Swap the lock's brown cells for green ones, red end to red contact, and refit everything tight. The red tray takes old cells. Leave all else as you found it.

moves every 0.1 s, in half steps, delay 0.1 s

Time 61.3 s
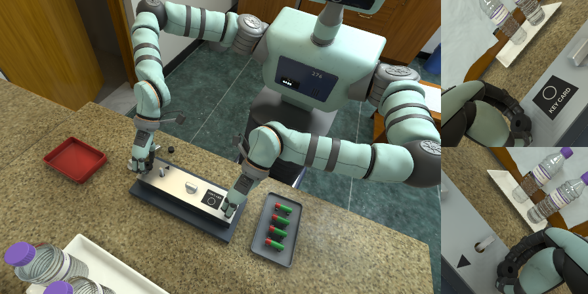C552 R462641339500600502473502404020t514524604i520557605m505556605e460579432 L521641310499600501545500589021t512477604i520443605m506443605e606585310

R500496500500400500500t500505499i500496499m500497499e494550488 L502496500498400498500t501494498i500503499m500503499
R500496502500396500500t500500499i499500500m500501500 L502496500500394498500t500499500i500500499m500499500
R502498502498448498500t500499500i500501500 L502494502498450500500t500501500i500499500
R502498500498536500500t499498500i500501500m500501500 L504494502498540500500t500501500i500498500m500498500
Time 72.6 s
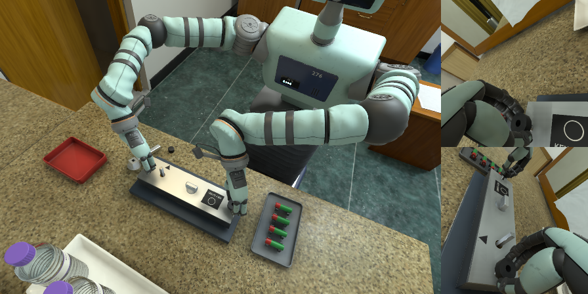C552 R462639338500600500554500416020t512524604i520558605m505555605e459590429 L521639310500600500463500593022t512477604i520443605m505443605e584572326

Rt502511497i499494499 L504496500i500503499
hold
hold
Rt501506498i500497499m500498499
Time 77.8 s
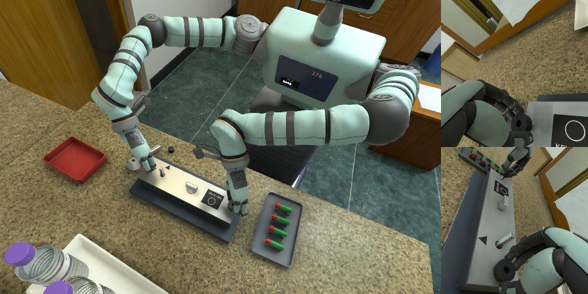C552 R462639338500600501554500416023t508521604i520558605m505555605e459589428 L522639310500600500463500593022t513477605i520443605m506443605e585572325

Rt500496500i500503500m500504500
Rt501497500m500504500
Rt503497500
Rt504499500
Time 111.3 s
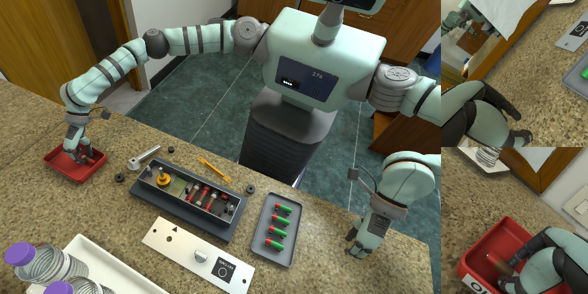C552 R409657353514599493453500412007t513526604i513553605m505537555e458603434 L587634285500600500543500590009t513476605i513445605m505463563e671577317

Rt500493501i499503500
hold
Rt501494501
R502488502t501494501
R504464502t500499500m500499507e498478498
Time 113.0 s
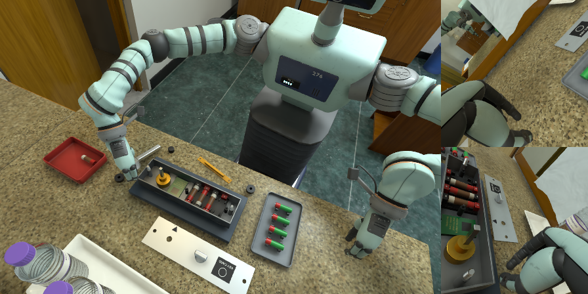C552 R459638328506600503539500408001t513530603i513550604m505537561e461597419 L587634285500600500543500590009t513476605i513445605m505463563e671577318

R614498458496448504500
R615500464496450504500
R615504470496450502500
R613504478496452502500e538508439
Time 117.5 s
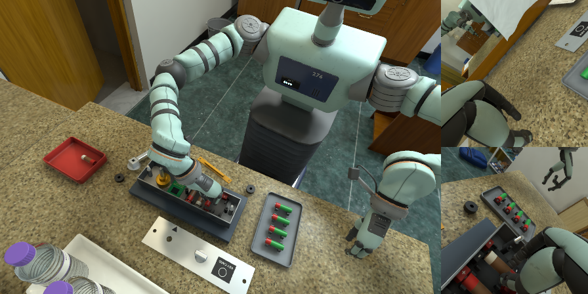C552 R506643315500600500591500458002t513530604i513549605m505538553e475605394 L587634285500600500543500590009t513476605i513445605m505463563e671577318

R500496504
hold
hold
R484482503500508500500t503524489i505475487
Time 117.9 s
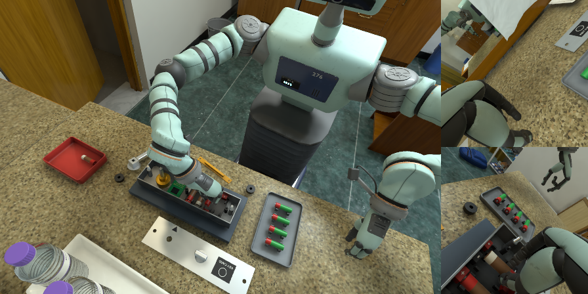C552 R506643315500600500591500458002t513530604i513549605m505538553e475604394 L587634285500600500543500590009t513476605i513445605m505463563e671577318

R464468507500518500500t502520492i504478490
R434472512500528500500t502518493i504481491
R403480514500536500500t502516494i503483492
R391488520500542498500t502515495i503484494e473486539
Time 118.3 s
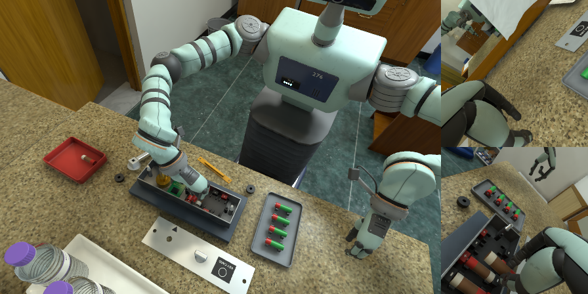C552 R495638316500600500582500443002t512529604i513549605m505538553e472602398 L587634285500600500543500590009t513476605i513445605m505463563e671577318

R389494524500544498500t502514495i503486494
R389498528502542500500t502513496i502486495
R391502532502542500500i501487495
R391502534500542500500t502512496
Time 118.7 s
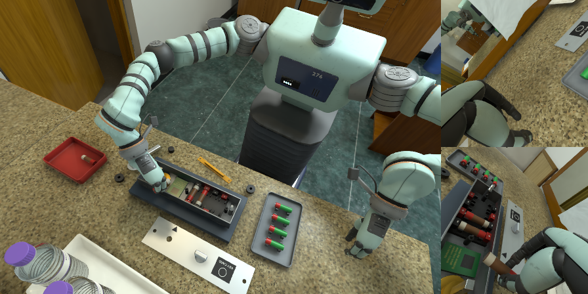C552 R470638321501600501559500420003t512528604i514549605m505538553e465599408 L587634285500600500543500590009t513476605i513445605m505463563e671577318

R391504538500542500500i501488496
R394504542500544500500
R398506546500544500500e489492532
R398506550500542500500
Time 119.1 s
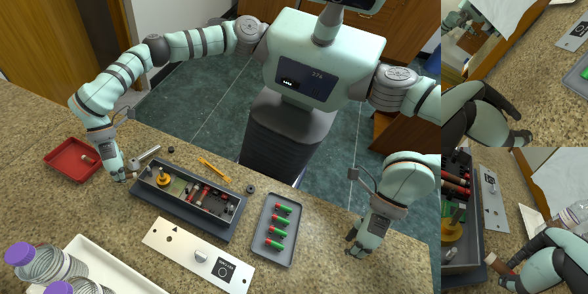C552 R445639329503600501529500404003t512528604i513549605m505538552e462599417 L587634285500600500543500590009t513476605i513445605m505463563e671577318

R400506552500542500500
R402508556500544500500
R404508560500542502500
R406508563500542500500
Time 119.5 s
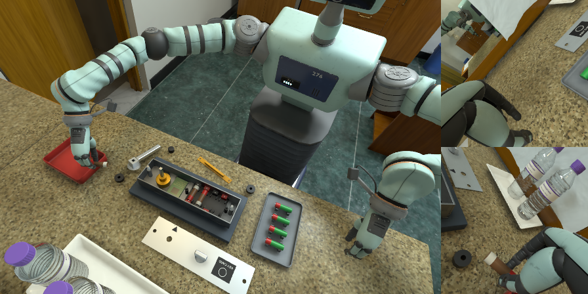C552 R422641340504600500497500400003t512528604i513550605m505538552e459598425 L587634285500600500543500590009t513476605i513445605m505463563e671577318

R408508565500542500500
R415510567500542500500
R424508563500540500500
R442504552502530502500
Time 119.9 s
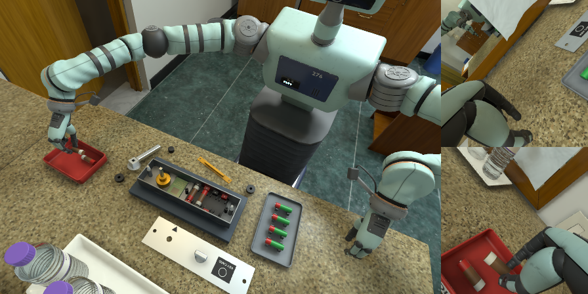C552 R402644355504600498465500406003t512528604i513549605m505538552e459598429 L587634285500600500543500590009t513476605i513445605m505463563e671577318

R463504535502520502500
R483500517
R500496506500502500500
hold
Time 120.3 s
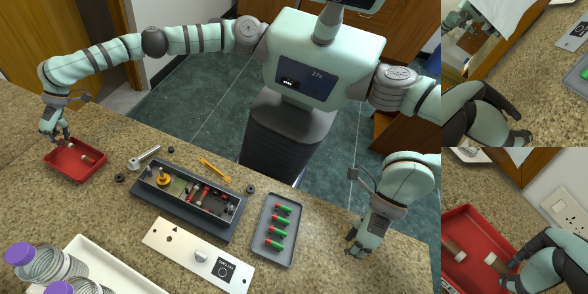C552 R394645361504600498453500412003t512528604i513549605m505538552e459599429 L587634285500600500543500590009t513476605i513445605m505463563e671577318

hold
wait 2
R506496500
hold
R506496502
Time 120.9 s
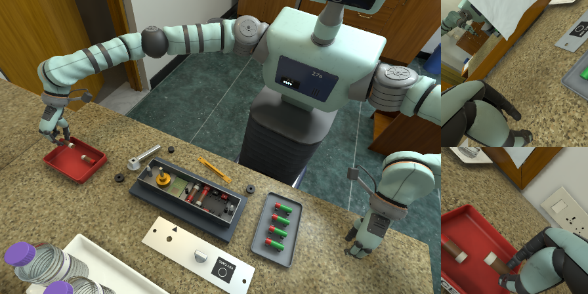C552 R394645361504600498453500412003t512528604i513549605m505538552e459599429 L587634285500600500543500590009t513476605i513445605m505463563e671577318

hold
hold
R502512504
R502528506498500500500
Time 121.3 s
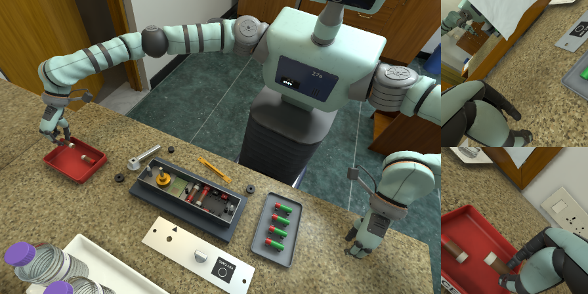C552 R395646361504600498453500412003t512528604i513549605m505538552e458599430 L587634285500600500543500590009t513476605i513445605m505463563e671577318

R502532506e500514490
R502530504
R502524504
R504520502t502509498i502491497
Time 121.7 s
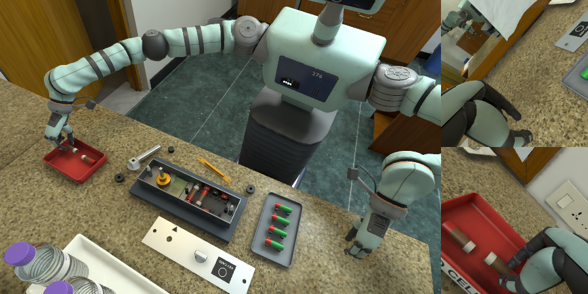C552 R394654361504600498453500412003t512528604i513549605m505538552e459602429 L587634285500600500543500590009t513476605i513445605m505463563e671577318

R504512502t501503499i501497499
R504502502t500499500i500501500
Ri499501500
Rt500498500i499502500
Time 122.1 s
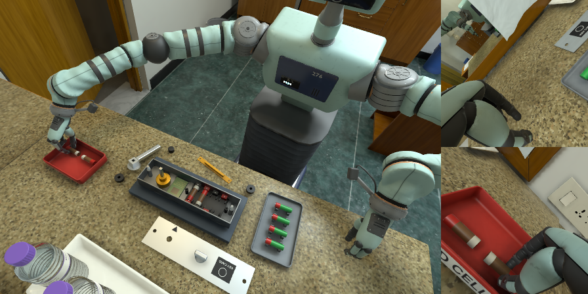C552 R394656361504600498453500412005t513527604i513551606m505538552e459604429 L587634285500600500543500590009t513476605i513445605m505463563e671577318

Rt500498500i500502500
Rt500496500i500504500
Rt500498500m500500502
Rm500498504
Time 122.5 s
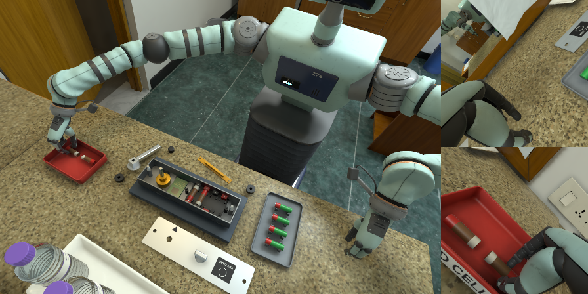C552 R394656361504600498453500412010t512524604i513554606m505538552e459604429 L587634285500600500543500590009t513476605i513445605m505463563e671577318

Rm500499507
R504486502m500499503
R504464502m500500502
R514446497500494500500t500502500i500496499m500500504
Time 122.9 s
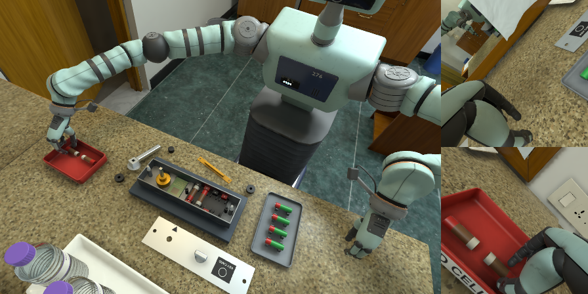C552 R394653361504600498453500412010t512524604i513556606m505537558e459602429 L587634285500600500543500590009t513476605i513445605m505463563e671577318

R539438485500480500500t501507499i501492498m500500503
R565444474500468500500t500501500i500498500m500500504
R588458459500460500500
R600472450500454500500
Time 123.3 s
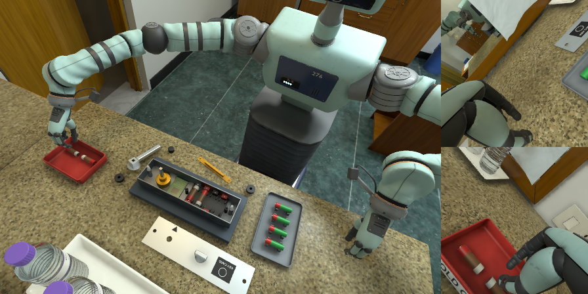C552 R404643357504600499470500405005t513527604i513551605m505536562e458598433 L587634285500600500543500590009t513476605i513445605m505463563e671577318

R606480446500452500500t500499500e501494486
R606484444500454500500
R606488444500454500500
R606488444498452500500
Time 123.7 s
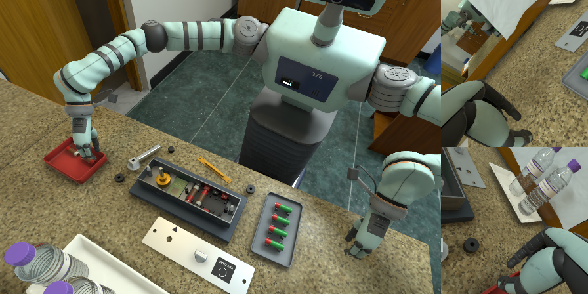C552 R430639343503600501509500400007t513525604i513553606m505536563e458596431 L587634285500600500543500590009t513476605i513445605m505463563e671577318

R606492446498452500500
R606494448500454500500
R606494448500454500500
R608496452500454502500e520506439
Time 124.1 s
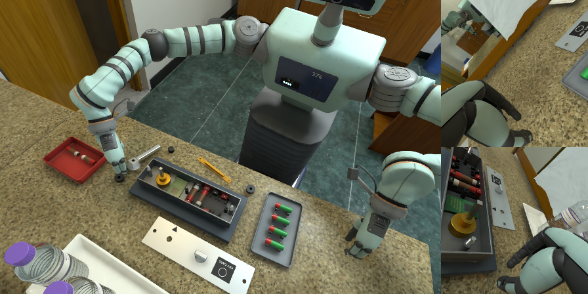C552 R450639333502600501540500408007t513525604i513553606m505536563e460598424 L587634285500600500543500590009t513476605i513445605m505463563e671577318

R610498456498454502500e522506439
R610498460498454500500e526510437
R611502464500454500500
R611502470498456500500
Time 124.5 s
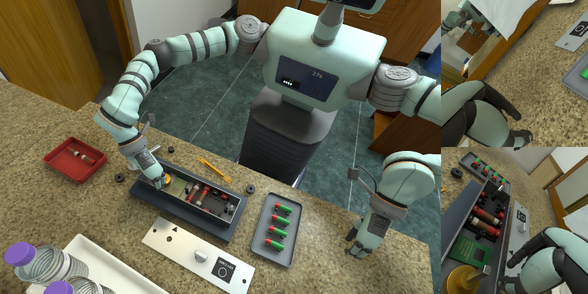C552 R475639323500600501570501428007t513525604i513553606m505536563e464600411 L587634285500600500543500590009t513476605i513445605m505463563e671577318

R609502478498458500500
R595500485498462500500
R570500493500472500500
R542500498500484498500
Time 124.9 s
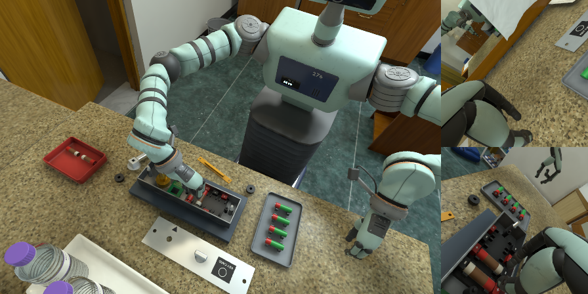C552 R497640318499600500588500453007t513525604i513553606m505536563e471602400 L587634285500600500543500590009t513476605i513445605m505463563e671577318

R518498501
R504498502500498500500
hold
hold
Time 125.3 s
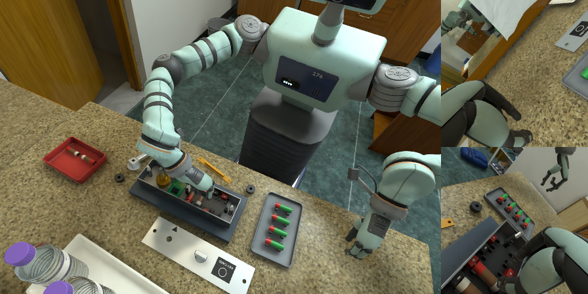C552 R501640318500600500591500458007t513525604i513553606m505536563e473603397 L587634285500600500543500590009t513476605i513445605m505463563e671577318

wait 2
R496496504
hold
R498498504
hold
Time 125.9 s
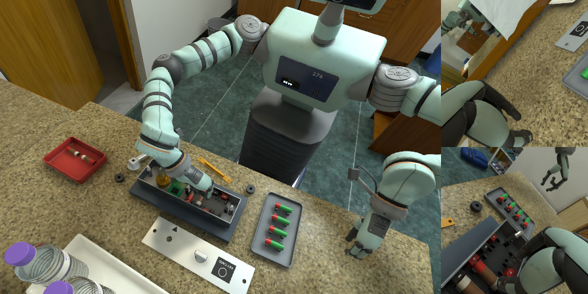C552 R500640318500600500591500457007t513525604i513553606m505536563e473603397 L587634285500600500543500590009t513476605i513445605m505463563e671577318

hold
R502514502
R502532502
R500532502
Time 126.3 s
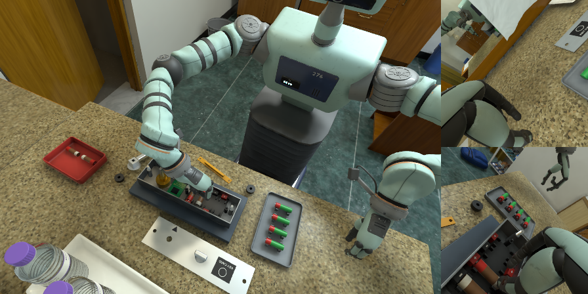C552 R500642318500600500591500457007t513525604i513553606m505536563e473604397 L587634285500600500543500590009t513476605i513445605m505463563e671577318

R500526502
R502522504
R500518504
R500510502
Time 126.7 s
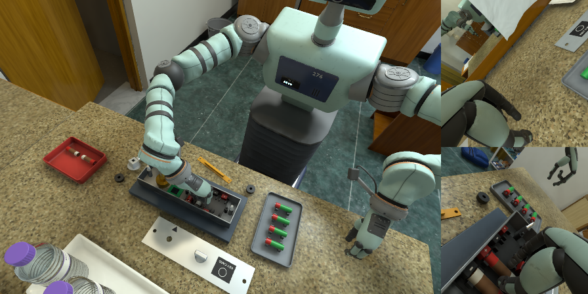C552 R500649318500600500590500457007t513525604i513553606m505536563e473608398 L587634285500600500543500590009t513476605i513445605m505463563e671577318

hold
hold
Rt500501500i500497500
R500504504500500500500t500504500i500495500
Rt500499500
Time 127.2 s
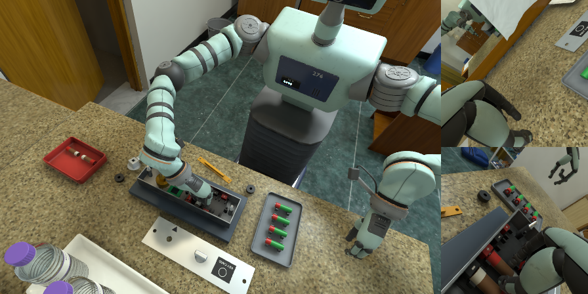C552 R500650317500600500590500457006t513526604i513552605m505536563e474608398 L587634285500600500543500590009t513476605i513445605m505463563e671577318

R498504504i501494500
Ri501493500
Rt500508498i501492497m500500499
Rt502521493i504481491m500500498
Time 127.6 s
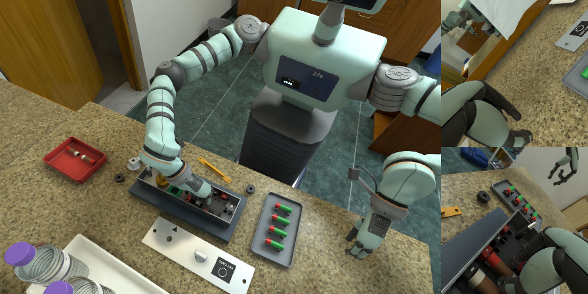C552 R501650317500600500590500457006t513524604i513549607m505536563e474609398 L587634285500600500543500590009t513476605i513445605m505463563e671577318

Rt504531486i506472483m500500497
Rt504533484i507470482m500500497
Rm500500497
Rm500500497
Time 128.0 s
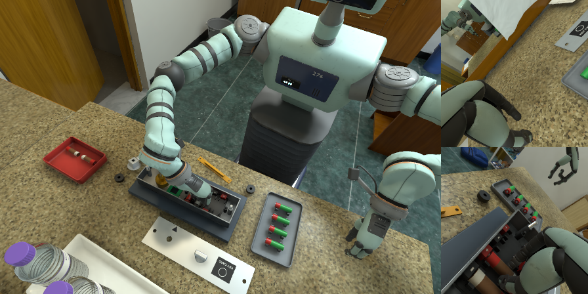C552 R500650318500600500590500457002t513527604i514547605m506537560e474609398 L587634285500600500543500590009t513476605i513445605m505463563e671577318

R500498504
R500492504m500500497
R500486502
R500480502
R500472504m500500498e500482496
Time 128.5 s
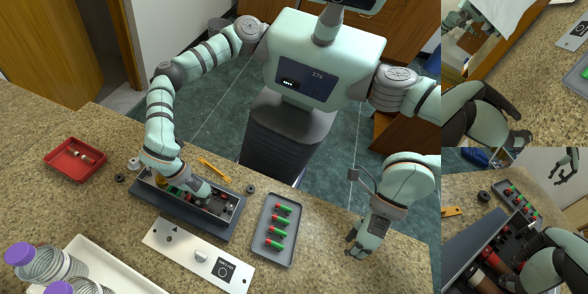C552 R500650318500600500590500457002t513527604i513547605m506537556e473608398 L587634284500600500543500590009t513476605i513445605m505463563e671577318

R500470504
R500478504t503523488i505477486m500501498
R500478502t505523488i505477485
Rt503495504i499506503m500500509
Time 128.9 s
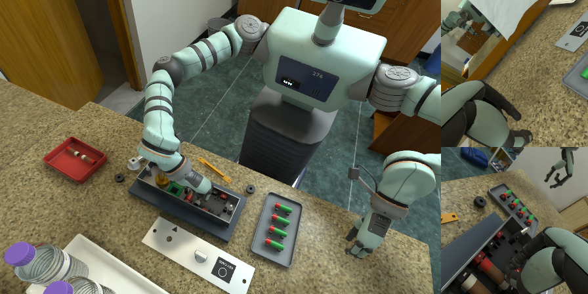C552 R500644318500600500590500457000t509537601i515538602m506537554e473604398 L587634285500600500543500590009t513476605i513445605m505463563e671577318

R500492502t505494505i498509505
Rt505494505
Rt506498502i499504502
Rt506503500i500497499m500500497
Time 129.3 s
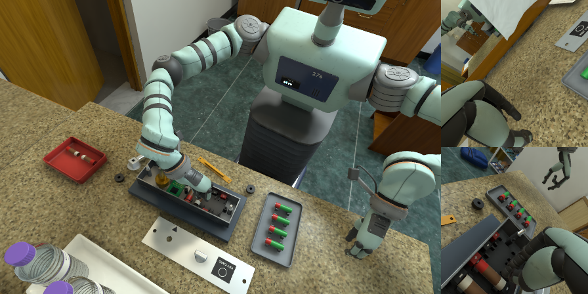C552 R500643318500600500590500457000t507540602i515537603m506537562e473604398 L587634285500600500543500590009t513476605i513445605m505463563e671577318

Rt506498501i499502501m500500497
Ri500502501
Rt505497502i500505502m500500498
Rm500499500
Rm500500501
Rm500500502
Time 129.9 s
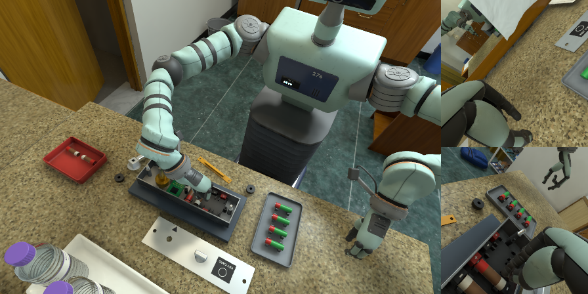C552 R500643318500600500590500457000t507540602i515538604m506536560e473604398 L587634285500600500543500590009t513476605i513445605m505463563e671577318

Rt504496501i500504501m500500502
hold
Ri501505501
Rt504497501i501505502
Rt503498501i501504502
hold
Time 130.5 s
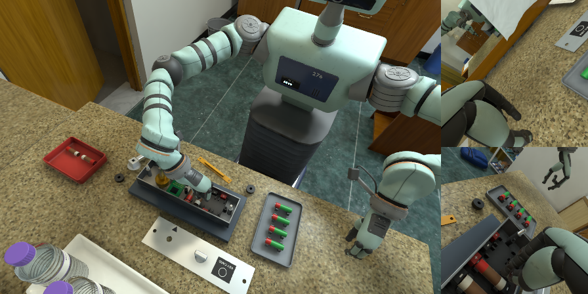C552 R500643318500600500590500457000t508539602i516537604m506536561e473604398 L587634285500600500543500590009t513476605i513445605m505463563e671577318

Rt503499501i501503501
Rt502500500i501502501m500500499
R502488502t502496501i501504502
R502480504t502489502i500510503m499500500
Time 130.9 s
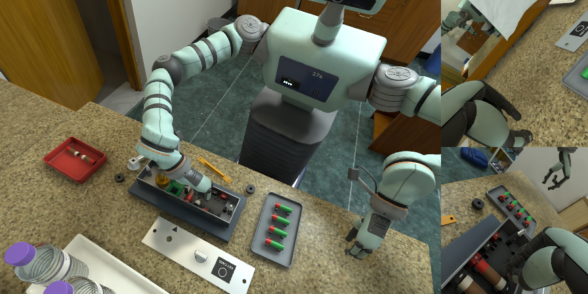C552 R500642318500600500590500457000t508540602i517538604m506536561e473603397 L587634285500600500543500590009t513476605i513445605m505463563e671577318

Rt502484502i500515503m500500502
R500494502t502486501i499515502m500500502
R500496502i499510500
Rt501497500i499506499
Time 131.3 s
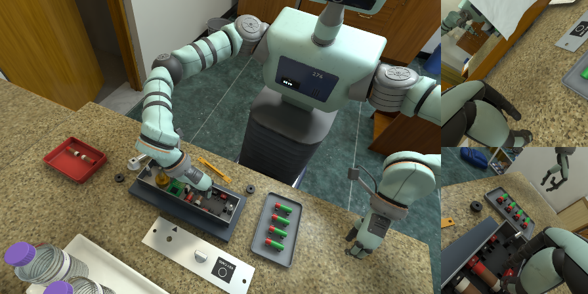C552 R500640318500600500590500457004t510526603i517550607m505536562e473603398 L587634285500600500543500590009t513476605i513445605m505463563e671577318

hold
R500498502i499502499
R498512504t501501501
R496528504t501501501i498500500
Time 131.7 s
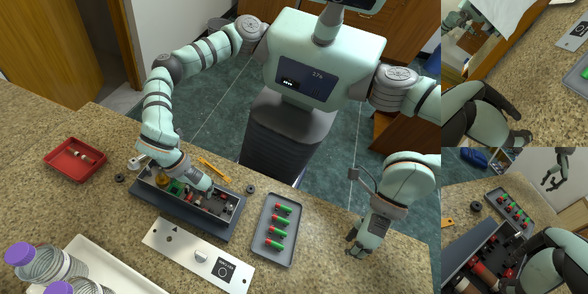C552 R500641318500600500590500457008t511524603i516554606m505536563e473603397 L587634285500600500543500590009t513476605i513445605m505463563e671577318

R498530504
R500524504t502501501i498499500
R500522504t501500500
R500520502t501500500
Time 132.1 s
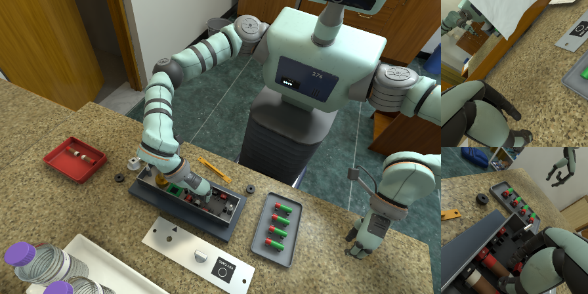C552 R500648318500600500590500457007t512525605i514554606m505536563e473606398 L587634285500600500543500590009t513476605i513445605m505463563e671577318

R500510502
hold
Ri500496499
Ri500494499
Ri500494500
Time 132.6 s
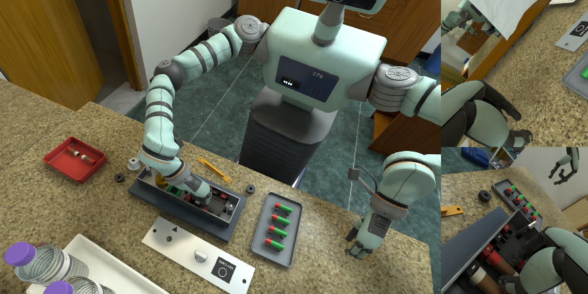C552 R500650318500600500591500457006t513526604i513553606m505536563e473608398 L587634285500600500543500590009t513476605i513445605m505463563e671577318

Rt501504499i501496499
Rt502518494i503484493m500500498
Rt504530486i506473485m500500497
Rt504533483i506470481
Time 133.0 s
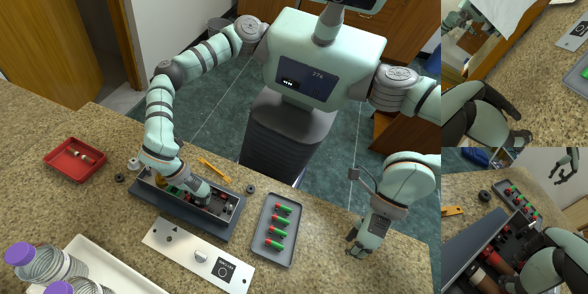C552 R500650318500600500590500457003t513527604i513549605m505536562e473608398 L587634285500600500543500590009t513476605i513445605m505463563e671577318

Rt504533483i507470482m500500497
Rm500500497
R502494502
R502488502m500500497
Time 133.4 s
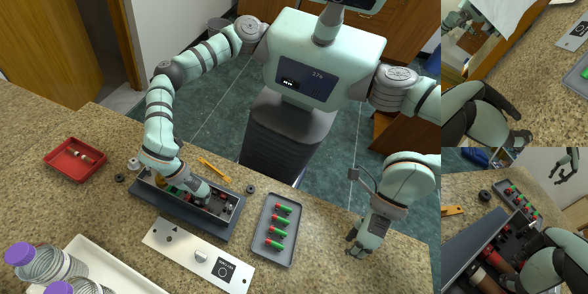C552 R499650318500600500590500457001t513529604i513548605m506537558e473608398 L587634285500600500543500590009t513476605i513445605m505463563e671577318

R500482502
R502476504
R502472504i507469481m500500498
R500472502
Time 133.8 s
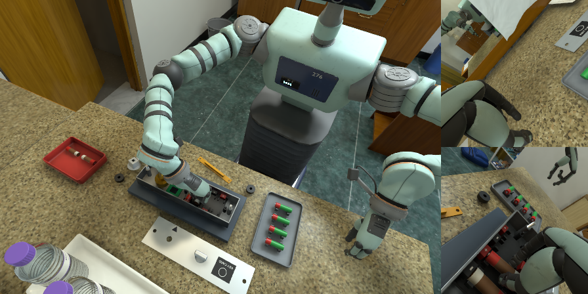C552 R500648318500600500590500457001t513529604i513549605m506537556e473607398 L587634285500600500543500590009t513476605i513445605m505463563e671577318

R500476502
R500478502m500501498
R500484502
hold
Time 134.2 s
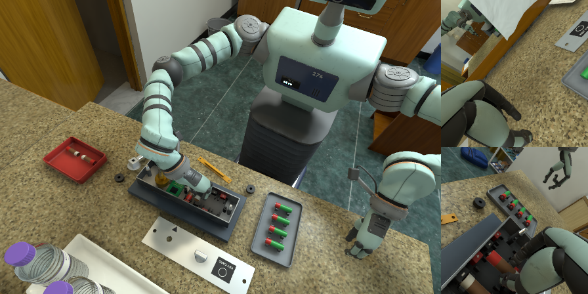C552 R500643318500600500590500457001t513529604i513548605m506537554e472604398 L587634285500600500543500590009t513476605i513445605m505463563e671577318

hold
hold
R482484503500510498500t504529485i506472484
R458472504498520498500t503524489i505476488
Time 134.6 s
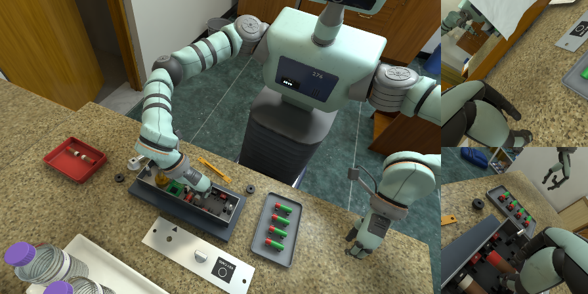C552 R499642318500600500590500457002t513529604i513548605m506538553e473604398 L587634285500600500543500590009t513476605i513445605m505463563e671577318

R426476511498532496500t502520492i504480491
R399486516498542494500t501518493i503482492
R387494522498546494500t501516494i503484493e474494545
R385500528498548494500t501514495i501485494e476496547
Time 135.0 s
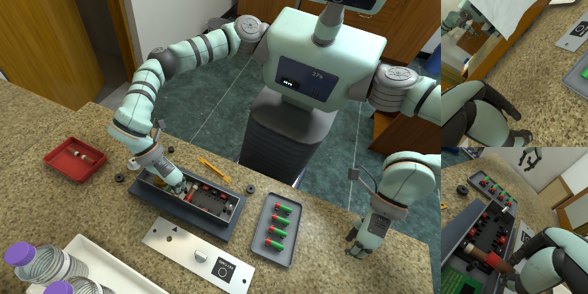C552 R481638320504600498575496434001t512529604i517549605m506538553e468602405 L587634285500600500543500590009t513476605i513445605m505463563e671577318

R387500534496548494500t504512496i498486494e478500549
R388502540496548496500t505512496i500487495
R390504544496546496500t505512496
R392506546494546496500i502488495
